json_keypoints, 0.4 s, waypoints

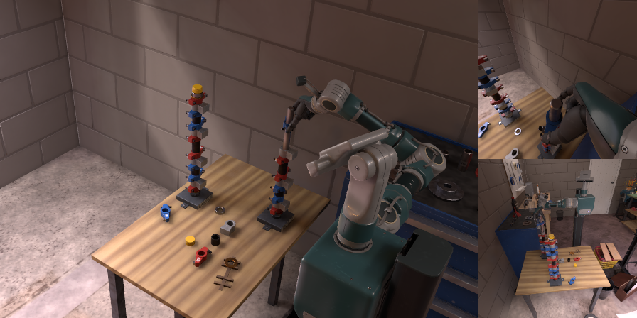R 480 -479 411, 44 25 -86, 50 -87 1, 51, tips 14 1 125, 15 89 126, 6 45 63, -10 43 56, -22 42 51. Base. Camera -186 825 1248, 45 -69 -57, -81 -58 6
{"arm": {"points": [426.4, -508.5, 514.0, 461.9, -448.2, 410.2, 497.4, -509.9, 410.9], "thumb": [14.3, 0.8, 125.1], "index": [14.9, 88.8, 125.9], "middle": [6.1, 45.2, 62.8], "ring": [-10.0, 43.4, 55.7], "little": [-22.1, 42.2, 50.9]}, "base": [0.0, 0.0, 0.000]}

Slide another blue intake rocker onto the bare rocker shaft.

{"arm": {"points": [418.3, -493.7, 479.4, 470.8, -452.7, 375.7, 483.9, -507.1, 376.0], "thumb": [16.3, 23.1, 125.2], "index": [16.1, 66.8, 124.9], "middle": [6.1, 44.4, 62.5], "ring": [-10.3, 42.8, 55.9], "little": [-21.5, 41.8, 51.0]}, "base": [0.0, 0.1, 0.000]}
